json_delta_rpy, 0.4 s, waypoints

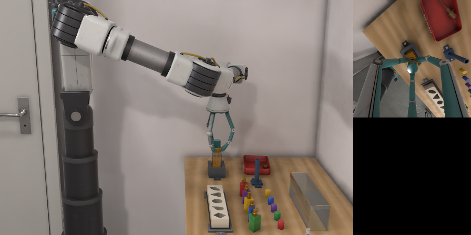R 501 88 104, 0 0 -100, 34 -94 0, 25, tips 0 -19 198, 17 10 199, -16 10 199. Base. Camera 154 -1586 684, 11 96 -26, 99 -12 0

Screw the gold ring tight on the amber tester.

{"arm": {"position": {"x": -0.9, "y": 0.4, "z": 0.0}, "rotation": {"roll": -0.4, "pitch": 0.0, "yaw": -58.1}, "grip": 0.06, "thumb": {"thumb_x": 0.0, "thumb_y": 15.7, "thumb_z": -5.0}, "index": {"index_x": -22.7, "index_y": -11.4, "index_z": -8.9}, "middle": {"middle_x": 20.2, "middle_y": -13.7, "middle_z": -8.0}}, "base": {"forward": 0.2, "left": 0.2, "turn_left": 0.0}}
